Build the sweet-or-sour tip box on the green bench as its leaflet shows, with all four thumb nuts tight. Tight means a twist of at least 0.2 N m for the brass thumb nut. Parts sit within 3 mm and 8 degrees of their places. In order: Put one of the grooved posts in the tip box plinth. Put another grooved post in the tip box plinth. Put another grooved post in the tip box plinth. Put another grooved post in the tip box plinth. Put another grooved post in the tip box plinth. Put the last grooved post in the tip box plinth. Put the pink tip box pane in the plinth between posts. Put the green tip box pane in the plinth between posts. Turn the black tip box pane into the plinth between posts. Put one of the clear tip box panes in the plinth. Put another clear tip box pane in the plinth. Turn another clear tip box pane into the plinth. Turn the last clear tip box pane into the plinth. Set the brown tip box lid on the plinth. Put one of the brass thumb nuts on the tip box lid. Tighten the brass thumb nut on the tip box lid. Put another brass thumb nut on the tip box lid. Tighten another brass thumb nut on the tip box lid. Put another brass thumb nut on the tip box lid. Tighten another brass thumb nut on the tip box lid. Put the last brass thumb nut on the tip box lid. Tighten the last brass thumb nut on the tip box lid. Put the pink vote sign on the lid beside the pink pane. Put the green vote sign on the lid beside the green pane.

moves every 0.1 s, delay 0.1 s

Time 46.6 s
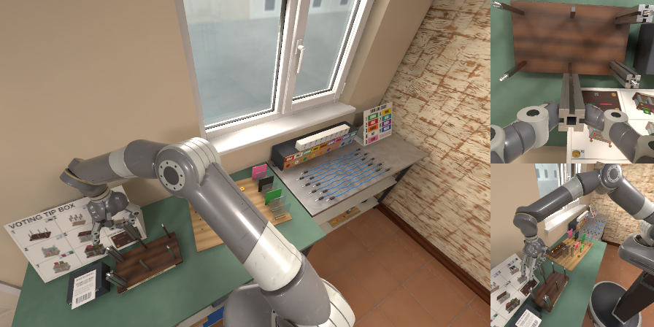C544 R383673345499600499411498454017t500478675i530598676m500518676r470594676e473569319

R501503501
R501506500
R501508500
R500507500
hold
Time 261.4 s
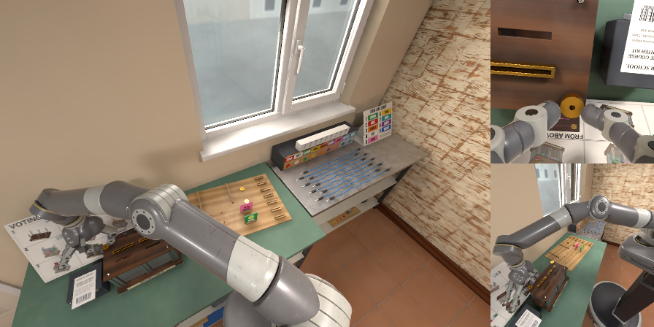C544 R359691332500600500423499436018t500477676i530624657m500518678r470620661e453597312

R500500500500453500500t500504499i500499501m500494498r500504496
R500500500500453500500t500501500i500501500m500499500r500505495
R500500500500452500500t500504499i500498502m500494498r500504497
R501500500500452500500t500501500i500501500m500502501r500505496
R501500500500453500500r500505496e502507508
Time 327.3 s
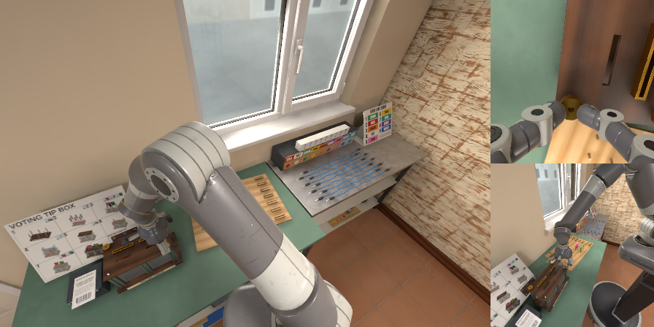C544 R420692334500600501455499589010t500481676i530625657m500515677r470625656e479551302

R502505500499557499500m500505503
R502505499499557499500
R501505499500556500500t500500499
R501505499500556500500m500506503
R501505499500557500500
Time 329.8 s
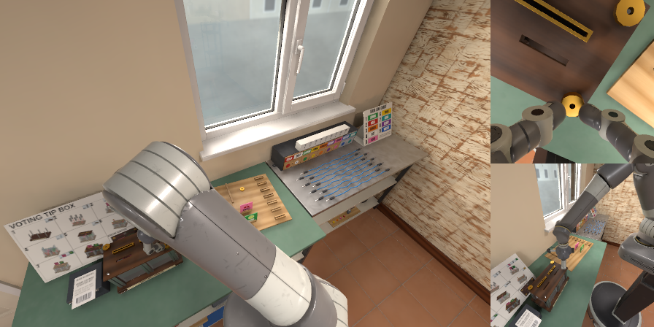C544 R421691333501600500551500586012t500481676i530625657m500517678r470625656e473550290

R501500500500445500500
R500500500499445500500
R500500500499446500500
R501500500500446500500
R501500500500446500500
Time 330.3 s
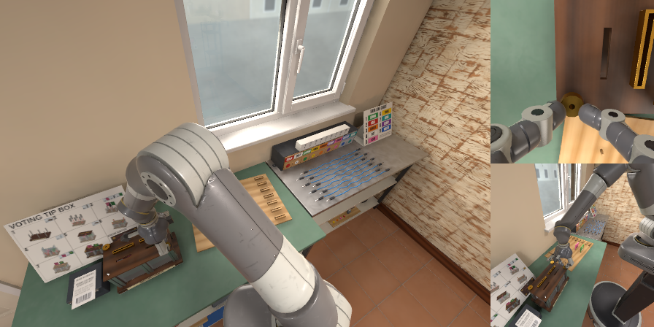C544 R421691333500600500449500586012t500481676i530625657m500517678r470625656e479550300

R500500500499445499500
R500500501499445499500
R500500500500446500500
R500500500500446500500
R500500500499445500500
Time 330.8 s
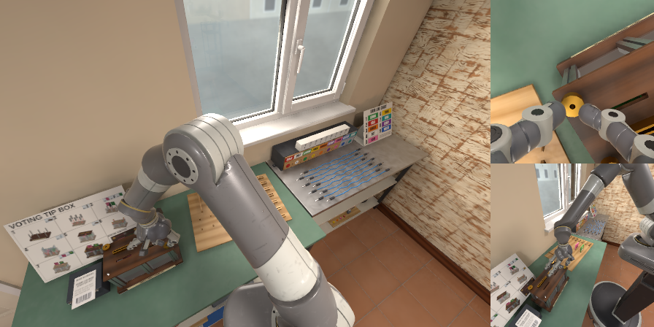C544 R421691333500600501401501485012t500481676i530625657m500517678r470625656e486551311

R500500500499449500500
R501500500500469500500
R501500500500490500500
R500500500
R500500500500501500500
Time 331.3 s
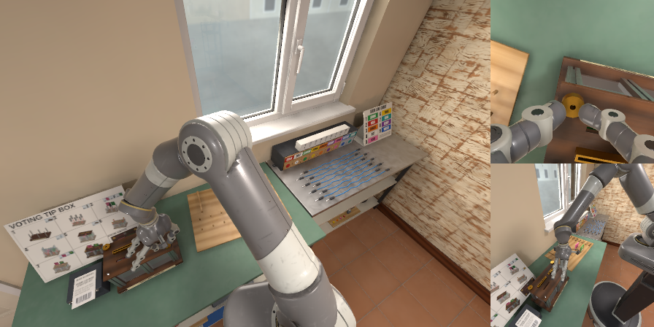C544 R421691334500600500421500439012t500481676i530625657m500517678r470625656e488552316

R500501500
R500504500
R500508500500504500500
R500506500500524500500
R501504501500545500500
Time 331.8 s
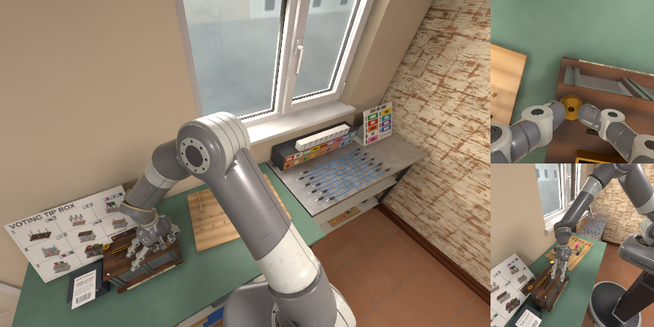C544 R420693333500600500412500453011t500481676i530625657m500516677r470625656e487553315

R501504501500555500500
R501504501500556499500m500501501
R501504500500556499500t500500499
R502504500500556500500
R502504500500556500500m500502502
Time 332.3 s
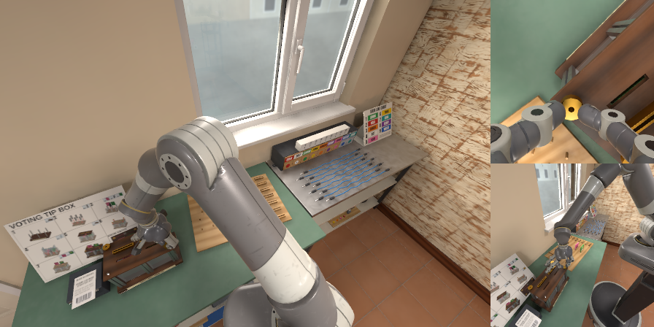C544 R420693334500600500411500545011t500481676i530625657m500516677r470625656e482551308

R502504500500556499500
R501504500500556499500t500502499i500499501m500499500r500499501
R501504499500556499500t500505499i500495505m500494498r500494505
R502504499500556500500t500506498i500493506m500493497r500493506
R502504499500556500500i500493506m500492497r500493506
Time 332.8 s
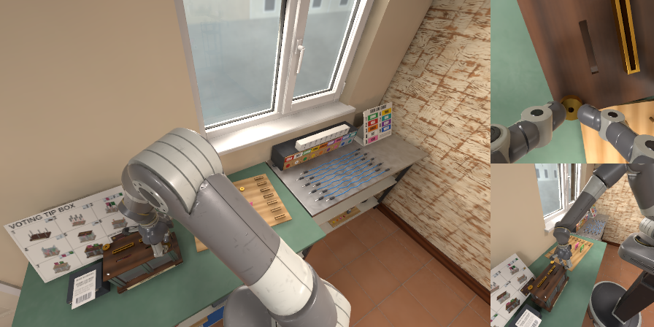C544 R420693334500600500497500600010t500482675i530623659m500515677r470622659e477551298

R501504499500556500500i500492506r500492506
R501504499500556499500i500492506m500493498r500492506
R500504498500556499500t500504499i500492506m500492498r500492506
R500504498500556500500i500492505r500492505
R500504499500556500500i500492505r500492505
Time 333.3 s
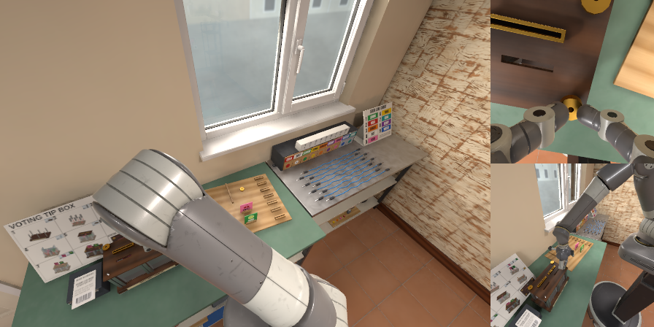C544 R421693334500600500592500540005t500486674i530610669m500514676r470610669e469552286

R500504499500556500500t500502500i500493504m500493498r500492505
R499504499500556500500t500501500i500492504m500495498r500492505
R499504499500556499500t500499501m500496499r500494503
R499504499500556499500m500497499r500499500
R499504500501552500500t500498501i500501499m500498500r500502498
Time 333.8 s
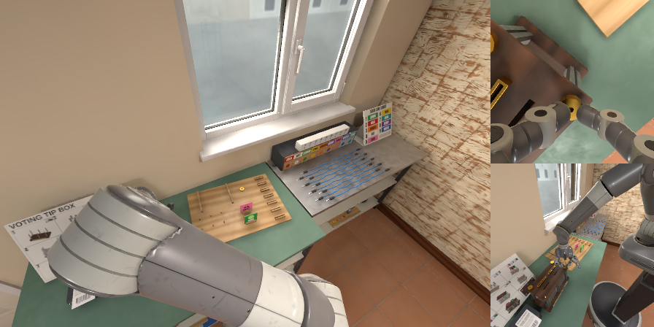C544 R421693334500600500579499438005t500486674i530600674m500515677r470599674e462557274

R499500500501532500500i500505497r500505497
R499496500500507500500t500497501i500507496m500498500r500506497
R499496501500478500500i500508496m500499500r500507496
R500497501500455500500t500497502i500517489m500502501r500516489
R501499501500446500500t500497501i500516489r500516489
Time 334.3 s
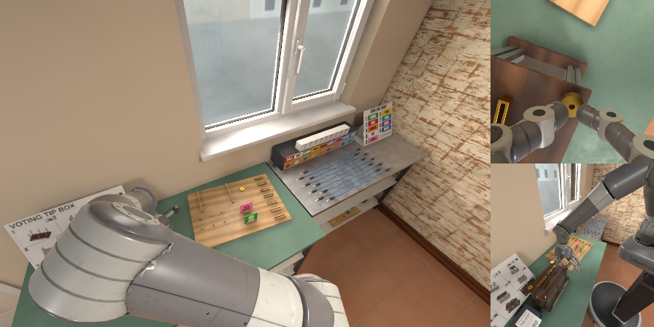C544 R421692334500600500583500444007t500483675i530610668m500514677r470610668e463556274

R500500500499444500500i500514489r500514489
R500500499499444500500m500501500r500508493
R500499500500445500500
R501500500500446500500
R500500500500446500500
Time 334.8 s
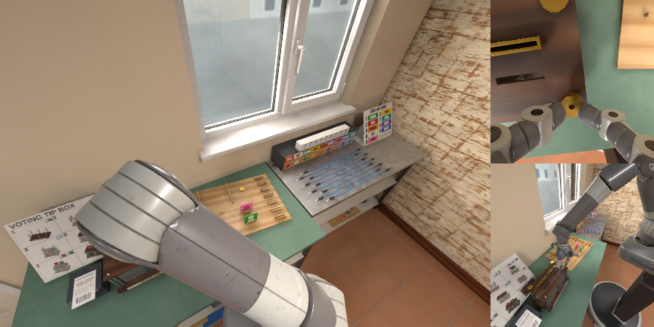C544 R421692333501600500592499538012t500481676i530624657m500517678r470624657e469552283

R500500500499445500500
R501500500499445500500
R501499500500445500500
R500499500500445500500
R500500500499446500500
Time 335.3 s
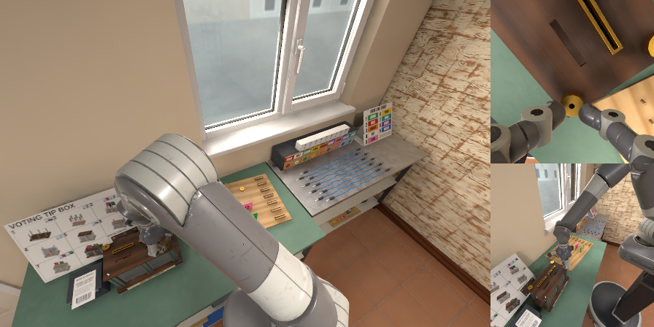C544 R421691333500600501510499599012t500481676i530624657m500517678r470625657e475550293

R500501500499446500500
R501500500499445500500
R501500500500445500500
R500500500500446500500
R500500500500446499500
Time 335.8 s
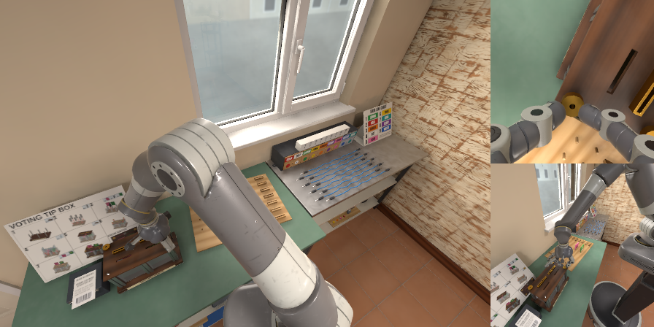C544 R421692333500600500412500547012t500481676i530624657m500517678r470625657e482550305

R500500500500445499500
R500500500499445500500
R501500500499445500500
R501500501500449500500
R500500500500469500500
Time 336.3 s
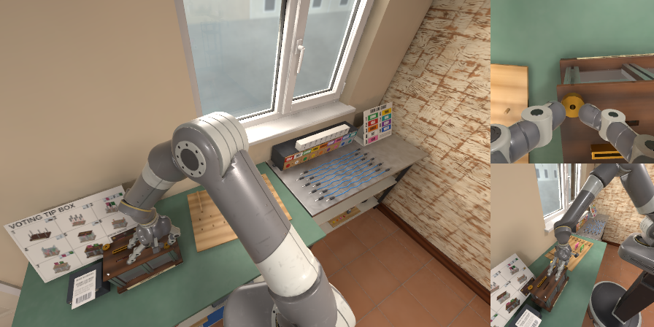C544 R421692333500600500411500455012t500481676i530624657m500517678r470625657e487552313

hold
hold
hold
R500505500500500500500
R500508500500504500500
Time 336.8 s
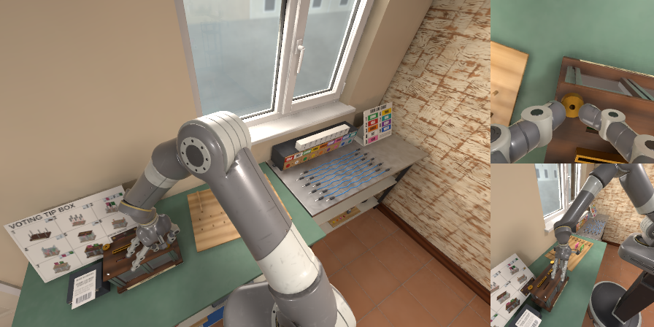C544 R421692333500600500420500440012t500481676i530624657m500517678r470625657e488552315

R500506500500524500500
R501504501500545500500
R501504501500554500500
R501504501500556500500
R502504501500556499500m500501502
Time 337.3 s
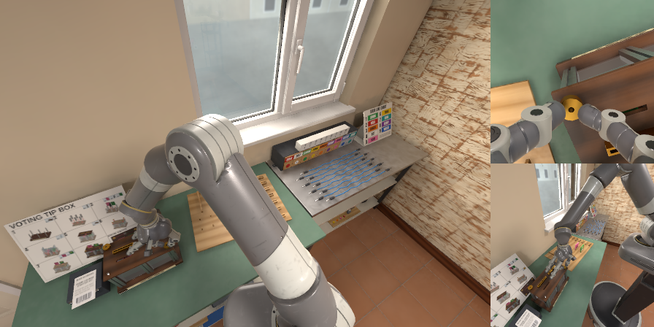C544 R420693333500600500400500503012t500481676i530624657m500516677r470625657e485552311

R502504500500556499500
R502504500500556499500m500501502
R502504500500557500500
R502504500500556500500t500501500m500502502
R502504499500556499500
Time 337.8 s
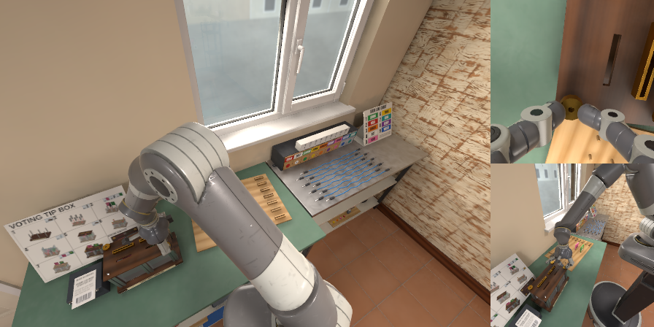C544 R420693334499600500456500590011t500481676i530624657m500516677r470625657e479551302

R502505499500556499500
R501505499500556500500t500501501
R501505499500556500500m500503503
R501505499500556499500
R501505499499556500500
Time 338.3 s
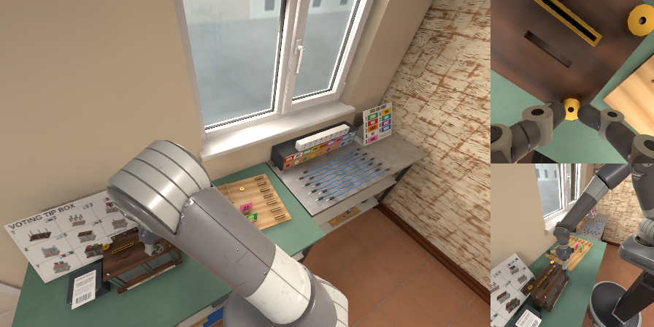C544 R420693334500600501567499574011t500481677i530624657m500515678r470625657e471552289

R501505499500556500500m500504502
R501505499500556500500t500500499
R500505499500555500500
R500505499500556500500
R500505499500556500500m500505502
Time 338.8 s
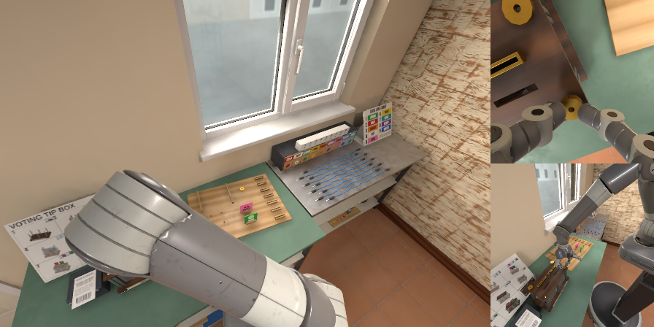C544 R421693334500600500599500487011t500481676i530624657m500516678r470625657e466554281

R500505499500556500500
R500504499500552500500
R499500499500531500500
R499497499500507500500
R500496500500478500500
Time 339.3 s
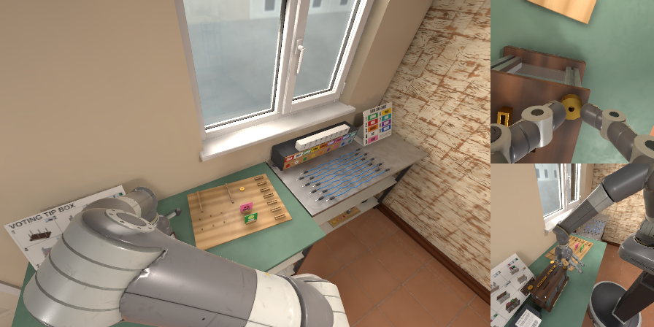C544 R421693333501600500559499419014t500482676i530624657m500519680r470625657e461559271

R501497500500455500500m500498499
R500499501500446500500m500497498
R500500500500444500500m500497498
R500500500500445500500m500498499
R500499500499445500500
